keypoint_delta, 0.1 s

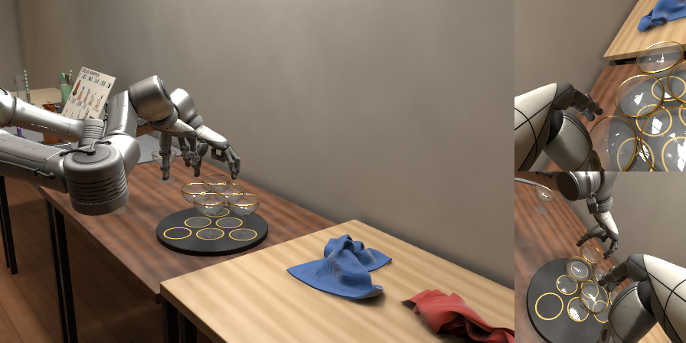R -202 459 1397, 0 100 0, 48 0 88, 100, tips 9 -7 134, 25 109 136, 7 110 135, -11 44 71. L -125 556 1640, 0 100 0, -100 0 4, 96, tips 10 5 134, 26 -107 136, 7 -107 136, -11 -45 63. Base. Camera 696, 0 32 95, 100 0 0

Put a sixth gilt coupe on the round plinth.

R472510532500501497499499507t500500501i500500500m500500500r500500499 L479478516495500502503500496t500502500i500499500m500498500r500502506 B500500500
